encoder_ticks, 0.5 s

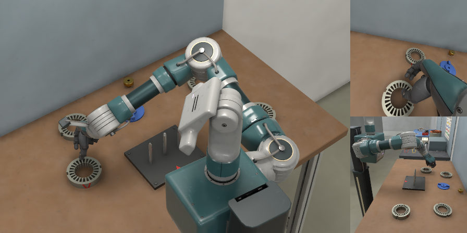R joints 104 3 -110 96 -114 65 -56, 515 195 72, -5 34 -94, 96 -23 -13, 31, tips 15 24 124, 23 70 125, 6 71 125, -10 41 66, -21 39 60. Torso joints 655. Base. Camera -609 477 1420, 60 -32 -73, -49 -87 -1
3232,2077,798,3144,753,2790,1410,31,15,24,124,23,70,125,6,71,125,-10,41,66,-21,39,60,655,0,0,2048

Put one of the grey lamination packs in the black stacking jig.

3210,2067,780,3118,744,2763,1370,33,15,23,124,23,71,125,6,71,125,-10,41,66,-20,39,60,655,0,0,2048
